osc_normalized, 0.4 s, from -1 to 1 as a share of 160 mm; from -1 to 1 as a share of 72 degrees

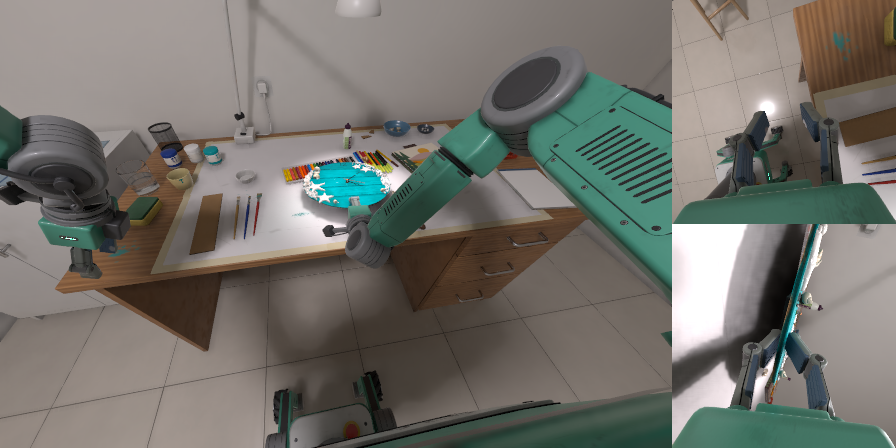R 596 -146 44, 95 -8 -29, 29 -2 96, 6. L 411 363 158, 2 45 -89, 100 -3 0, 42. Base. Head -10 48. Camera 122 -12 496, 66 -12 -74, -17 -99 0

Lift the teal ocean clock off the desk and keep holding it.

[-0.020, 0.006, 0.209, -0.016, -0.216, 0.001, 1.00, 0.000, 0.000, 0.000, 0.000, 0.000, 0.000, 0.28, 0.000, 0.000, 0.000, 0.000, 0.000]
